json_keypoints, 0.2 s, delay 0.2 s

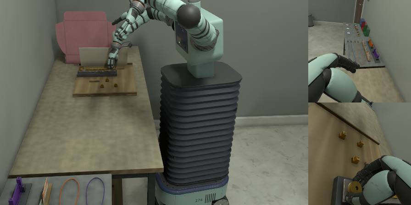R 411 -334 62, 0 0 -100, 67 74 0, 21, tips 13 21 105, 18 55 106, 3 54 106. L 484 234 458, 76 -17 -63, -2 -97 24, 81, tips 13 10 103, 18 -89 104, 3 -89 105. Base. Camera 718 1663 860, -24 -85 -46, -96 26 2
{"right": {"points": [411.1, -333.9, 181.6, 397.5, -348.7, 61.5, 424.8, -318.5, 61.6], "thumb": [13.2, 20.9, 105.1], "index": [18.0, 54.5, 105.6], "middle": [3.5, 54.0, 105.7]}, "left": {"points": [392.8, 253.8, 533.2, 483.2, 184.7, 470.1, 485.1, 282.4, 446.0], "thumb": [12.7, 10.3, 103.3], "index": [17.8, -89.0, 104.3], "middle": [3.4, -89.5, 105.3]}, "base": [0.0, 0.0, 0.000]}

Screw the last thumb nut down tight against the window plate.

{"right": {"points": [410.7, -332.2, 180.3, 399.7, -336.0, 60.4, 421.4, -328.7, 60.3], "thumb": [13.8, 31.9, 102.3], "index": [17.0, 46.5, 103.6], "middle": [3.5, 52.5, 104.2]}, "left": {"points": [392.9, 254.5, 533.2, 483.2, 185.3, 470.1, 485.1, 282.9, 445.9]}}
